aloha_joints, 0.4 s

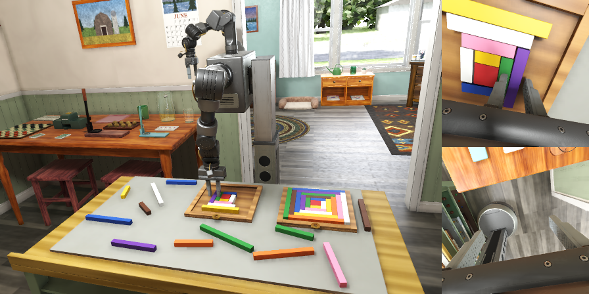R joints -24 139 38 123 -66 38 157, 414 -349 438, 0 0 -100, 0 -100 0, 110. L joints 55 109 -136 131 -12 -30 -7, 40 509 52, 0 0 -100, 100 0 0, 28. Torso joints 780. Base. Camera -364 1639 711, 28 -89 -35, -96 -27 -8
[0.965, 1.897, -2.370, 2.288, -0.215, -0.521, -0.125, 0.26, -0.412, 2.426, 0.660, 2.138, -1.144, 0.657, 2.747, 1.00, 0.780, 0.000, 0.000, 0.000]

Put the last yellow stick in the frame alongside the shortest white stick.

[0.917, 1.884, -2.166, 2.325, -0.393, -0.520, 0.040, 0.26, -0.416, 2.430, 0.661, 2.135, -1.142, 0.658, 2.748, 1.00, 0.780, 0.000, 0.000, 0.000]
